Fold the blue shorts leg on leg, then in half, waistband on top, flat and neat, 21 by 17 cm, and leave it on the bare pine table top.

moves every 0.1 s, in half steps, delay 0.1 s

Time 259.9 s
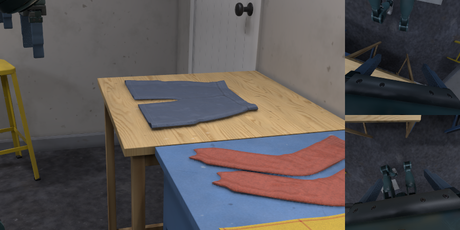C520 R426552487499600500546500411110e443509416 L388547549500600500454500589110e334505599

hold
B502501499
B508505496
B516510491
B525516487
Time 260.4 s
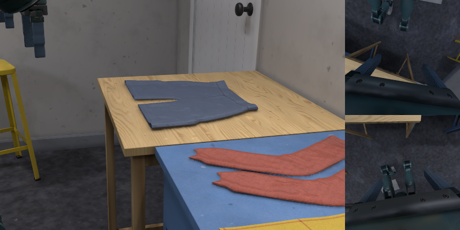C520 R428552489499600500545500410110e445509418 L391546552500600500455500589110e338505602

B533520483
B540524480
B545528477
B550531474
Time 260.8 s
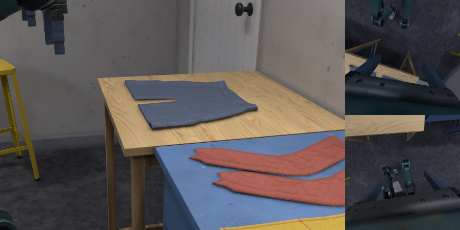C520 R438552500499600500539500408110e451509428 L406547565500600500460500592110e355505618

B554533472
B557534471
B559535470
B559535469
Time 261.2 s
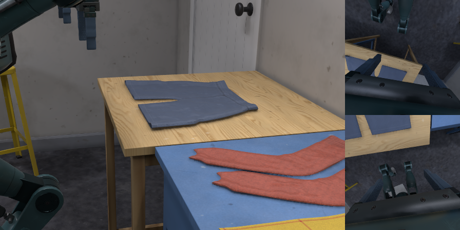C520 R455552516499600500531500405110e461509442 L428547583500600500468500595110e382505640

B558535470
B556534471
B553532473
B549529475
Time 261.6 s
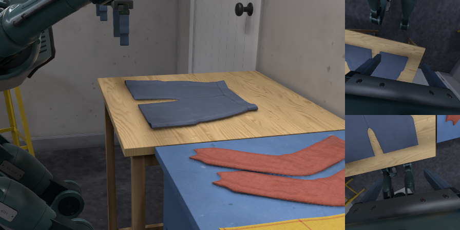C520 R474552529499600500523500403110e473509456 L453547599500600499477500597110e412505660

B543526478
B537522481
B530518484
B522514488
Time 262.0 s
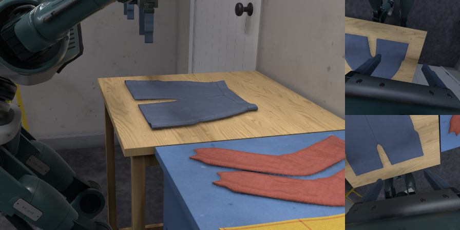C520 R487552538499600500517500401110e482509464 L470547608500600499482500598110e433505671

B514509492
hold
hold
hold
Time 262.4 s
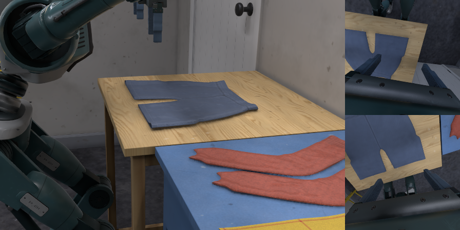C520 R490552539499600500515500401110e484509466 L474547610500600500484500599110e438505674

hold
hold
hold
hold
R500500500500500500460 L506504500500500500460
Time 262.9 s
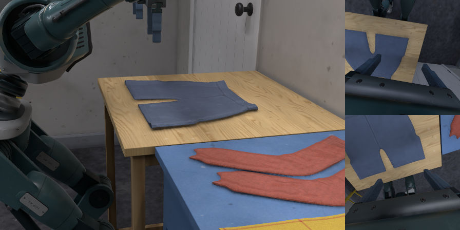C520 R489552539499600500515500401110e484509466 L473547610500600500484500599110e438505674

R500500500500500500460 L513508501501500498460
R500500500500500500460 L523514500501500496460
R500500500500500500460 L532520500500498494500
R499502504500500500460 L545528500501498492500
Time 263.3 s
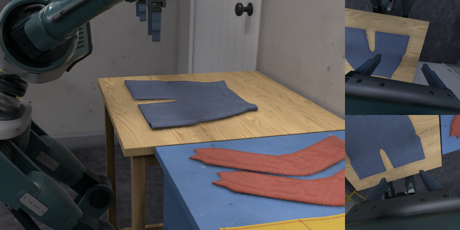C520 R489552539499600500515500401079e484509466 L478550610502600500483500599110e440506673

R498506512500500500465 L554534499502498490500
R494512521 L561538498502498488460e526508488
R493518529500498500500 L567542498502498488460e527506487
R489522539 L573544500502498488460
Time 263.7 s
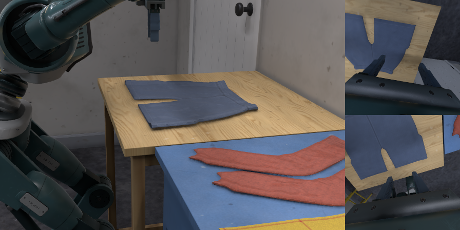C520 R488554543500600500516500401044e486508469 L491558609510600502482500598081e445508671

R487526546 L577548500503498486463
R486530554500498500500 L582550499504498484500
R483534560 L582550497502498484500
R481538566502498501500e518496565 L584550500502496484500e535516477
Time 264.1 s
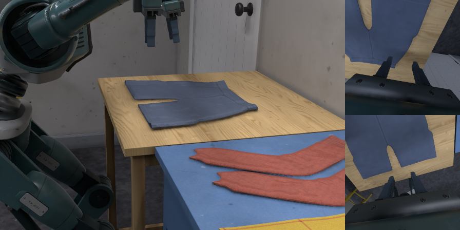C520 R485560554500600499517499402044e490508480 L508568609519598505480499598045e454512667

R480540569502496501500 L584550500502496484500
R480540574 L582548499503498486500
R479542578500498500500 L580548498503498486500
R479542578500498500500 L575544499503498486500
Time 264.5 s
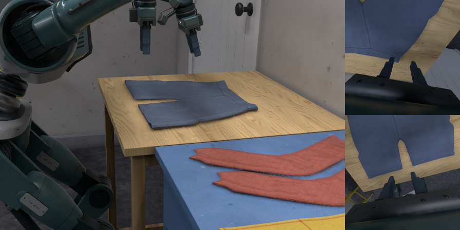C520 R481569570499600499519499402044e494509497 L526579609529595507478499597044e462516661

R477542577502496501500 L569542499501498485500
R479544578e501514582 L565538499501498487500
R479544578501496498500 L558534499502498488500
R478540575 L548526499502498490500
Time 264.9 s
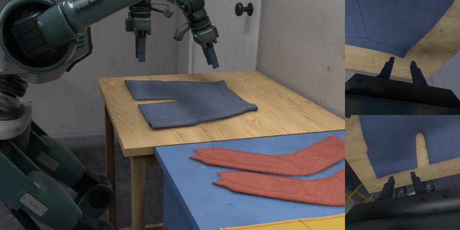C520 R477579587500600499522499402044e494512515 L540588609537592510476500597044e468522656

R479540571502498501500 L537522497501498492500
R483538566502498501500 L526516499
R483534562 L517510500501500496500
R483530556500498500500 L508502501
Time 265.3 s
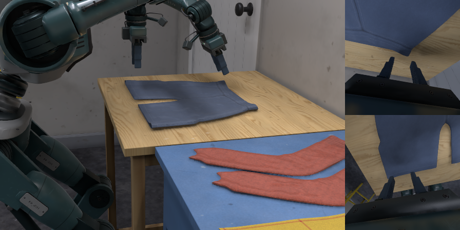C520 R473587601500600499523500403044e492518531 L546591609541591511475500597044e471525653

R485528550
R489524541503498499500
R492518533503498499500
R495512524
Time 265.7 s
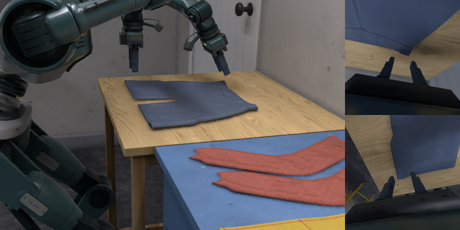C520 R470592611500600500524500403044e488522540 L546592609541591511475500597044e471525653

R496508516
hold
hold
hold
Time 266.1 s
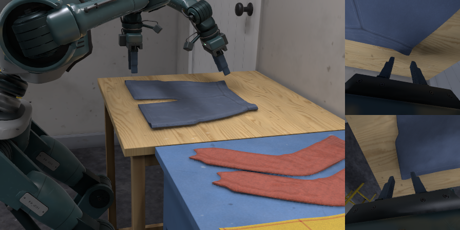C520 R469593613500600500525500403044e488523542 L546591609541591511475500597044e471525653

R501506498 L498506499
R501512498 L496512500
R501518498 L494522500
R500524496 L491528501e499502502
R500528496 L489532500
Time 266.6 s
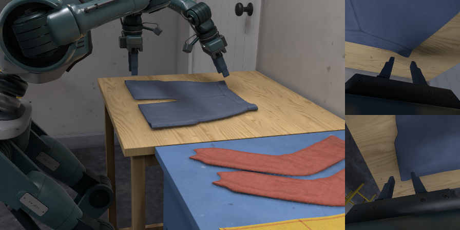C520 R470596612500600500525500403044e488524542 L545595609541591511475500597044e471526653

R502526494 L490528498
R501520496500498500500 L489524500499500502500
R501514498 L493516502
hold
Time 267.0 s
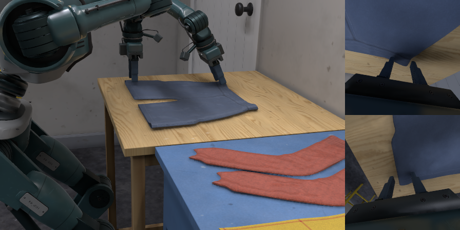C520 R470601611500600500525500403044e489526542 L543600609541591511475500597044e471527654

hold
R500500500
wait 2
R500504500 L502502501
R500506500 L503506499
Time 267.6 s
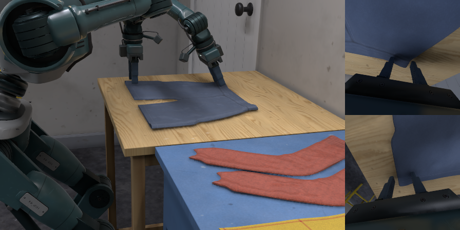C520 R470602611500600500525500403044e489527542 L543601609541591510475500597044e471527654

R500506500 L503508499
R500506500 L502506501
R500506500 L504506501
R500506500 L504506501
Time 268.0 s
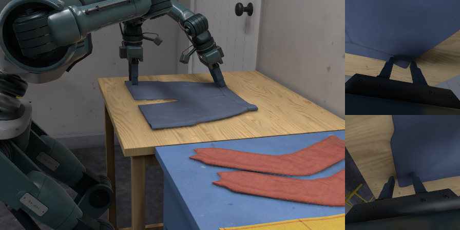C520 R470603611500600500525500403044e489527542 L543602609541591510475500597044e471528654

R500506500 L502506501
R500506500 L502506501
R500506500 L502506501
R500506500 L502506501
hold
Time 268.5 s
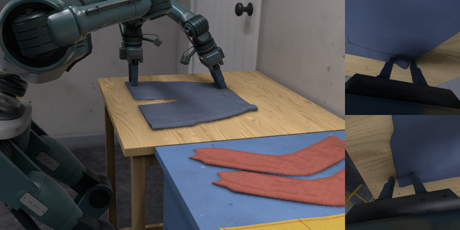C520 R470604611500600500525500403044e489528542 L544603609541591510475500597044e472529653

L501506503500498500500
R500506500
hold
L502508501
hold
L502506501
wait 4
R500506500500500500492 L501508503500500500492
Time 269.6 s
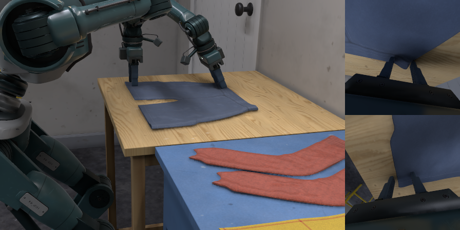C520 R470604611500600500525500403044e489528542 L544603609541591510475501597044e472529654

hold
L501506503
R499506502501500503492 L501508503501500503492
hold
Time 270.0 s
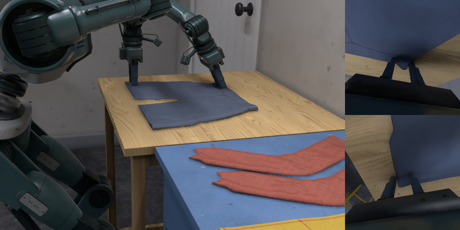C520 R470604611501600499525499403032e489528542 L544603609541591510475501597032e472529654

R499504502502500501492 L499508504502500501492
hold
R500506500502500501492 L500508504502498501492
hold
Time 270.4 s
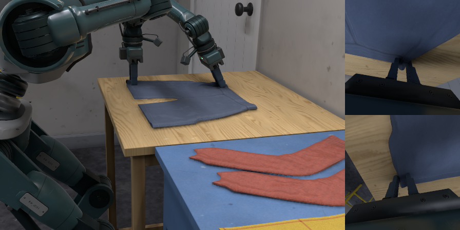C520 R470604611500600500525500403014e489528542 L544603609542590510475501597013e472529654

R499506502500500500495 L500508504501500503495
R499506502
R499506502499500502497 L500510504502500501497
hold
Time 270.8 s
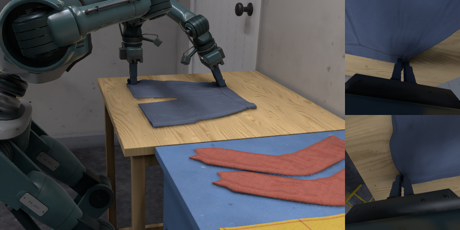C520 R470604611500600500525499403003e489528542 L544603609541591510475501597005e472529654

R498506499500500500497 L499510502
hold
L499508502499498502497
hold
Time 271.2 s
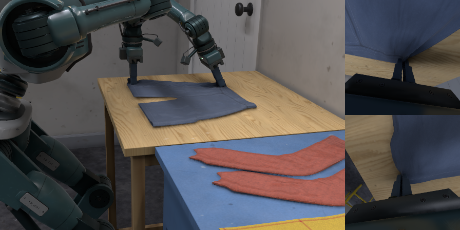C520 R470604611501600500525499403003e489528542 L544603609541590510475500597005e472529653

L501510503
hold
L499508502
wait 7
L501510503
hold
L499508502
hold
hold
R500504500501500503500 L499508502501500503500
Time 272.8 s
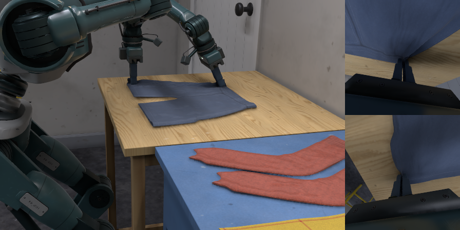C520 R470604611501600500525500403003e489528542 L544603609541591510475501597005e472529654

R500502500 L499506502
R498498499501502503500 L499504502
R498492499 L499500502
R501484498 L501496503
